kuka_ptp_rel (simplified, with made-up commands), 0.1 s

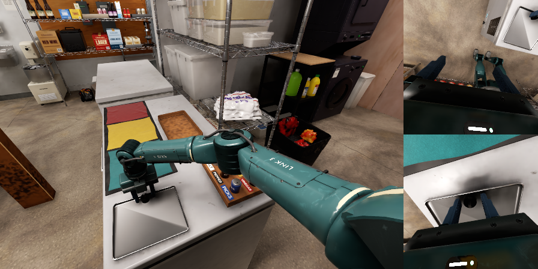R joints 74 2 -96 54 -100 76 -126, 538 -3 864, 0 -1 -100, 0 -100 1, 46. L joints 131 73 -104 121 -66 105 -129, 333 311 1184, 0 -1 -100, 1 -100 1, 110. Torso joints 462. Base. Head -24 36. Camera 110 -36 1406, 74 -33 -58, -41 -91 0

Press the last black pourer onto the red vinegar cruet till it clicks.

R: GRIP(5.9)
